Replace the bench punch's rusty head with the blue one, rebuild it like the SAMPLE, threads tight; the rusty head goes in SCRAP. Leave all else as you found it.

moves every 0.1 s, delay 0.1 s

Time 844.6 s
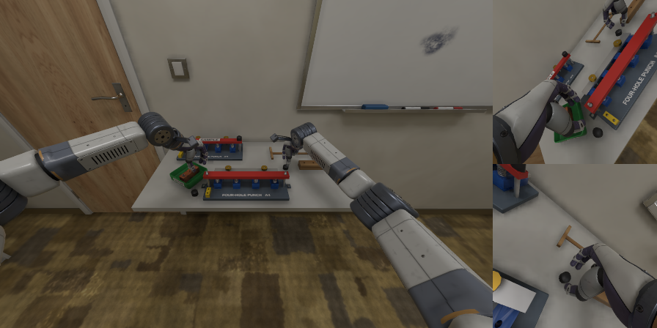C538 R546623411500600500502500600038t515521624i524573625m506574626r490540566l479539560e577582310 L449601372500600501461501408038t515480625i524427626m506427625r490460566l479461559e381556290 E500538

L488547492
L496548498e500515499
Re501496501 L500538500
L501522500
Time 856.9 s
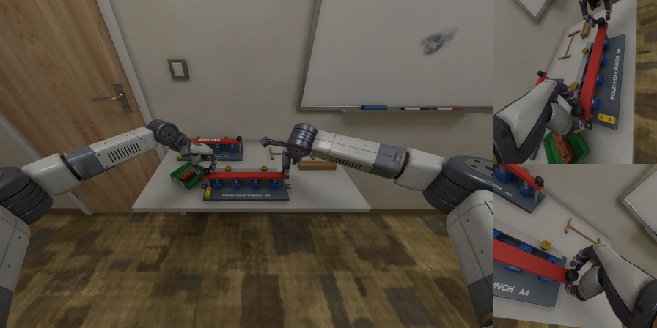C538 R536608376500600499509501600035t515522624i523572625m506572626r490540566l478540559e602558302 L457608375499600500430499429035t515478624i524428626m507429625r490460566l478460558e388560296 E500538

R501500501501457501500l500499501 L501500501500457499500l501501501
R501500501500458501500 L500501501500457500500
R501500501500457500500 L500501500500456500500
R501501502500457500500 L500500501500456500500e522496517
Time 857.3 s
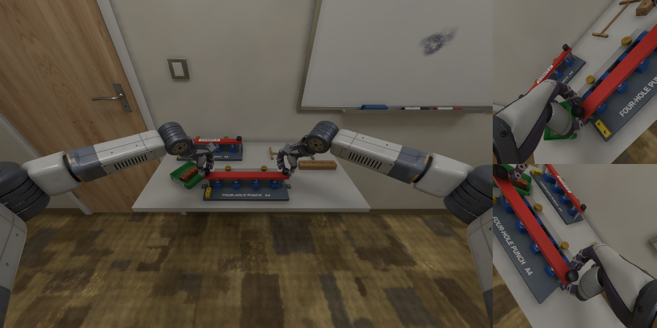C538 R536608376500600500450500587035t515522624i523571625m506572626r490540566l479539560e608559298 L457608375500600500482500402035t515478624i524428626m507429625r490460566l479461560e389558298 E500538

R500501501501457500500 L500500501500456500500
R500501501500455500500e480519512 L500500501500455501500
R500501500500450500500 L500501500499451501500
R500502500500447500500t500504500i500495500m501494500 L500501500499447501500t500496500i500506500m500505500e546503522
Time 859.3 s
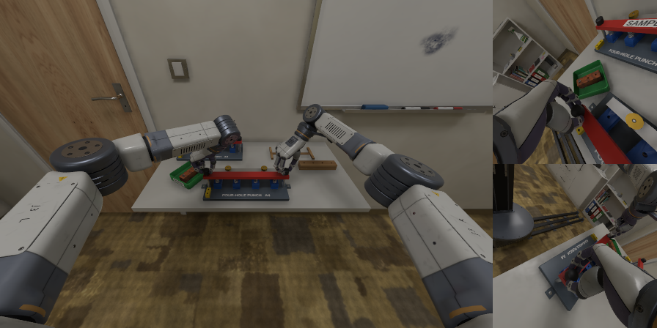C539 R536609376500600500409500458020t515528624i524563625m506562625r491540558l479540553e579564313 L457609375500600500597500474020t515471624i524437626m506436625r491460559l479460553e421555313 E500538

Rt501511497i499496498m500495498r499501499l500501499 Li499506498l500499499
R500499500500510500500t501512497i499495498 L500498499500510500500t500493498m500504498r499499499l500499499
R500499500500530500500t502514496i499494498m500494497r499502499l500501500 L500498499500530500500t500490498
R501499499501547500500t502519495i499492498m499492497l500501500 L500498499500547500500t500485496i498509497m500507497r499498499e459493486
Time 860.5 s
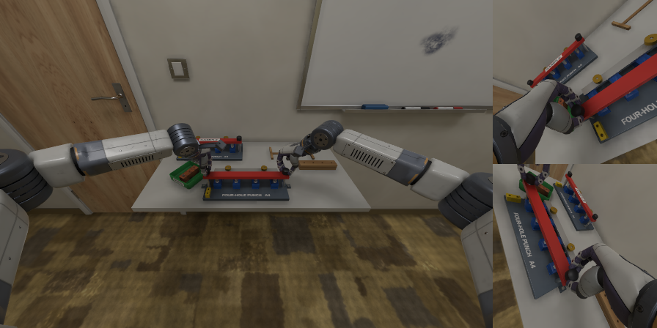C539 R536608376500600500443500582019t514528624i524563625m506563625r490543556l478542551e608563297 L457608375499600499490499400020t515471624i524437626m506436625r490457556l478459551e390553298 E500538

R499499499500541500500t503513496m499494497 L500498499500541499500t499493498i499506498
R499499500500541499500t503511497i499495498 L499498499500540499500m500504498
R499499500500542499500t503512497i499494498m499493497 L500499499500541499500t500494498
R499499500500542499500t504519494i498491497m500490496 L500498499500542499500t500493498m500505498
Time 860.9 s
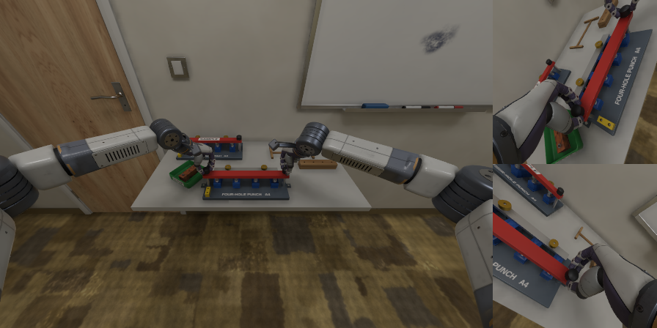C539 R536608376499600500499500600020t514528624i524563625m506563625r490543556l478542551e604561300 L457608375499600500436499423021t515471624i524437626m506435625r490457556l478459551e387554296 E500538

R499499500499545500500t505525491i498488496m500487494e466498520 L500498500499544499500t500489497i498508498m500507498e520529513
R499499500499549500500t505526491 L499498500499548500500t501483495i498511497m500510497
R499499500499553499500i498487496m499486494 L499499499499553500500t501482494
R499499499499555499500m499487495e451495520 L500499499500555500500t501484495
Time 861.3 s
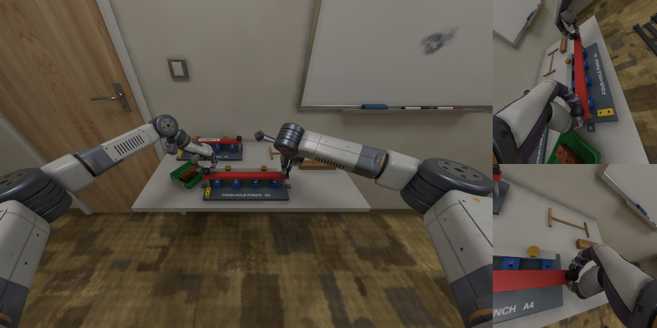C539 R536609376499600500558501582019t514528624i523563625m506562625r490543556l478542551e592562308 L457609375499600500403499474020t515471624i524437626m506436625r490457556l478459551e395565301 E500538

R499499499499551499500t503519494i499491497m500491496e452483518 L500499500500551500500t500489497i499507498m500506498
R499499499499534499500t501507499i500497499m501497499e467482511 L499498499500533500500t500496499i499502499m500502499
R499498500499515499500t500499500i500501500m500501500 L499498499500514500500t500501500i500498500m500498500
R499498499499504499500t501497500i500503500m500503500e494492502 L499498499500504501500t500502500i500496500m500496500
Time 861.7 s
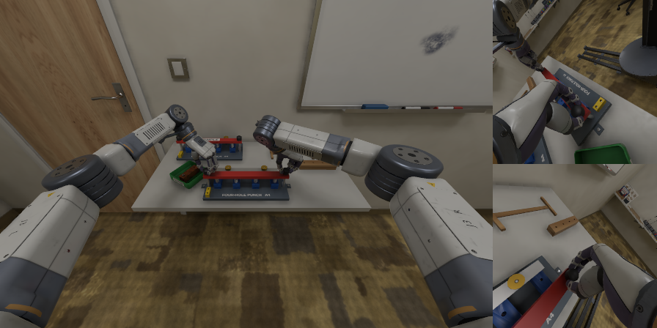C539 R536609376499600501596501530020t514528624i524563625m506563625r490543556l478542551e575558314 L458609375500600500408501539021t515472624i524438626m507436625r490457556l478459551e415563311 E500538

R499498499500502500500t501495500i500505500m500504500 L499498499t500504500i500495500m500495500
R500497500500501500500t501495500i500507500m500507500r500498504l501498502e498490500 L500497500t500506500i500492500m500494500r500501502l500500503e501498500
R500498500499496500500i500506500m500506499r500499504l501497503e502488499 L500498500500496500500r500502506l500501503
R500498500499478499500t500499500i500503500m500504500r500498507l501498506e516484495 L500500501500478500500t500501500i500497500r500501504l501502506
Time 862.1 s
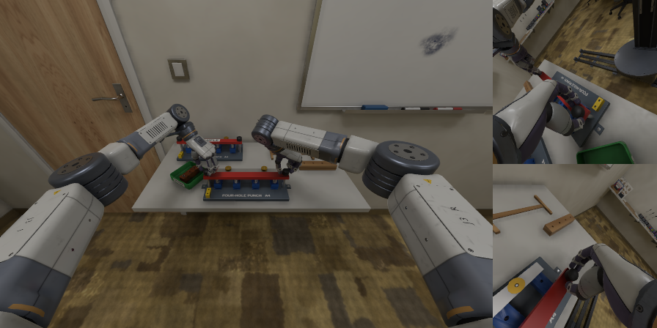C538 R536609376499600501597500526030t514523624i524569625m506569625r490542557l478541552e574555314 L457608375500600500409500542031t515477624i524431626m507430626r490458557l478459552e417563312 E500538

R500499499500459500500m500501500 L499501500500458500500
R500499499500448500500r500500503 L499500499500447500500r500500502l500500503
R500500499500445500500m500499500r500500502l500500502 L500499499501444500500l500500502e448498471
R501500500500448500500r500500502l500500502 L501499500501448500500r500500502l500500502
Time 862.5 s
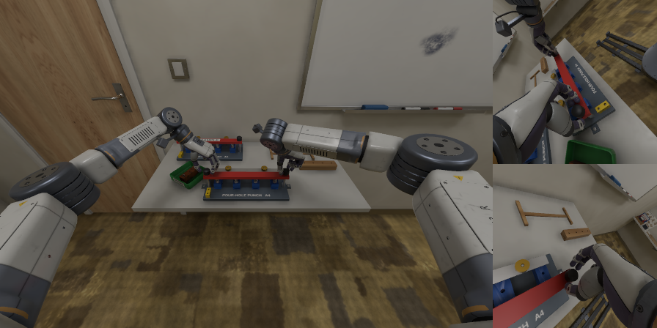C538 R536608376500600500574500568035t515522624i524572625m506572625r490540564l479539557e586551311 L457608375499600499400499496035t515478624i524428626m507428626r490459561l479461557e401565305 E500538

R501500500500452500500 L500499500501452499500r500500502
R500500500500456501500r500500501 L501500499501456499500r500500502
R500500500500457501500 L500500499501457499500r500500502
R501500500500457501500e521503485 L501500500500457499500
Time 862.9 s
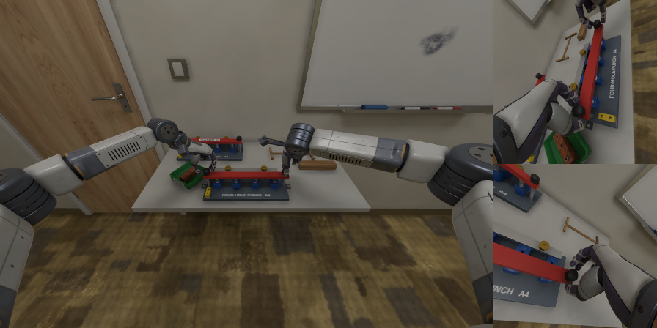C538 R536608376501600499513501599035t515522624i524572625m506571625r490540565l478539559e601552303 L457608375499600500426499433035t515478624i524428626m507428626r490459564l478461559e388561296 E500538

R501500501501457501500 L501500501500457499500r500501501
R501500502501458501500 L500501501500457500500r500501501
R501500501500459501500 L500500501500458500500
R501501501500459500500 L500501500500458500500
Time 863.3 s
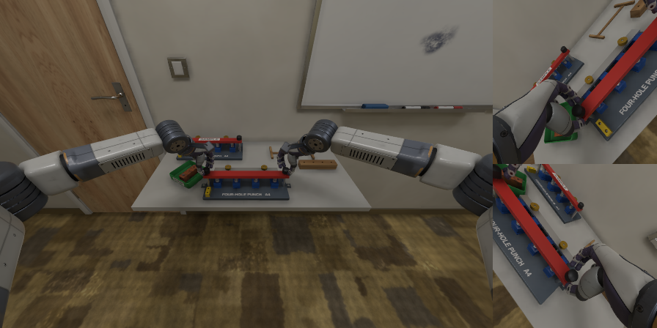C538 R536607376500600500454500589035t515522624i524572625m506571625r490540566l479539559e608553298 L457607375500600500477500403035t515478624i524428626m507428626r490460566l478461559e388557297 E500538

R500501501500459500500 L500501500500458500500
R499501501500458500500e485523510 L500501500500458500500
R500501500500454500500e474531516 L500501501499454500500
R500502500500447500500t500502500i500498500m500498500 L500501501499447501500t500498500i500504500m500503500
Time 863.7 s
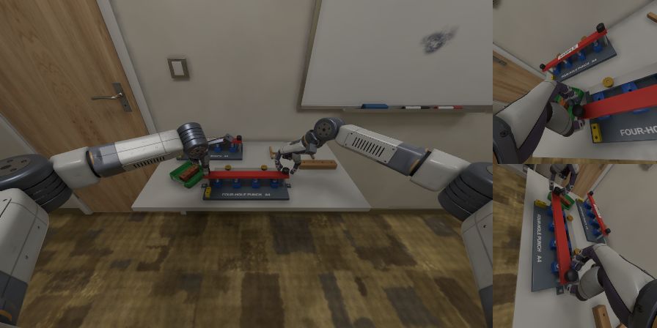C538 R536608376500600500409500542035t515522624i524572625m506571625r490540566l479539559e602564302 L457608375501600501543500410035t515478624i524428626m507428626r490460566l478461559e401557305 E500538

R500503500500444500500t500504500i500496500m500496500 L501502500499444501500t500495500i500506500m500506500
R499501501501445500500t500504500i500496500m500496500 L501502499499445500500i500506500e549497519
R499500500501457500500t500504500i500496500m500496500 L500502499499457500500t500496500i500505500m500506500e538490513
R500498499500478499500t500504500i500496500m500496500 L500499499500478501500t500496500
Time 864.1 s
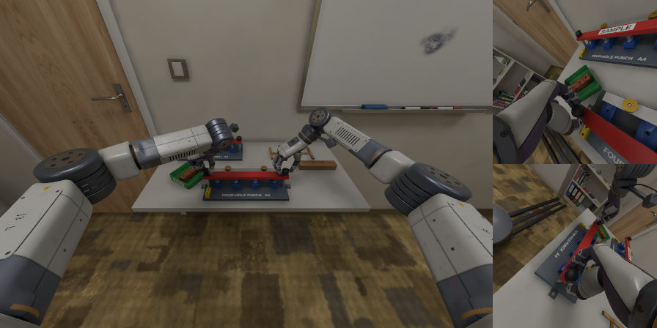C539 R536609376499600500403499476028t515525624i524568625m506568625r490540566l479539559e586566310 L457608375500600500590500456026t515474624i524434626m507433626r490460566l478461559e415558312 E500538

Rt501500500i500501500m500501500 L500499499t501495499i499503499m500503499
Rt501507498i499498499m500498499r500500499l500500499 L500500499t502485496i498508497m499506497r500500498l501500498
Rt502516495i499494498m500494497r500500497l501500498 Lt503476492i498513496m499511495r500500497
Rt503525492i499489497m499489496l501500497 Lt503476491r500500497l501500497
